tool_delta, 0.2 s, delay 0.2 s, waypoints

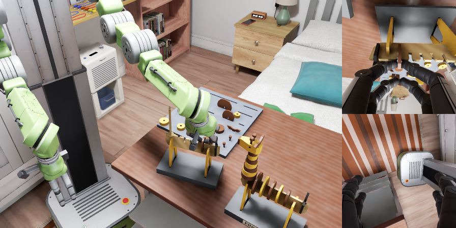R -388 764 628, -14 97 18, -61 -23 76, 126, tips 18 -74 147, 18 74 147, -18 74 147, -18 -74 147. L 95 675 741, 19 86 47, -93 0 38, 5, tips 18 11 146, 18 -10 146, -18 -7 146, -18 9 146. Base. Camera 855, -2 62 79, 100 3 0

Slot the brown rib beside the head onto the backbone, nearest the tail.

R501501500501500500500t500500500i500500500m500500500r500500501 L497500495501501499502t500499500i500499500m500499500r500501500 B500501500
